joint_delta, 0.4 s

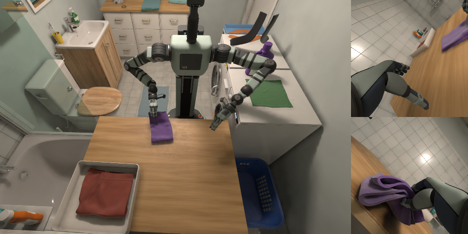R joints 152 121 -35 137 -49 17 -156, 389 -234 884, 68 8 -73, 73 8 68, 7, tips 15 29 106, 17 48 107, 3 48 106, -11 40 103. L joints 94 69 70 120 11 8 -94, 506 159 960, 32 -30 -90, -65 63 -43, 81, tips 12 10 103, 18 -89 104, 3 -89 106, -10 -90 102. Torso joints 741. Base. Camera 1072 -71 1821, -58 -2 -81, -3 100 0

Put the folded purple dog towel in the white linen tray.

R505335601529615618701493t501522492i499486495m501492497r500499500 L502501501502503500502500t500500501i500500500m500500500r500501500 T499 B500500500
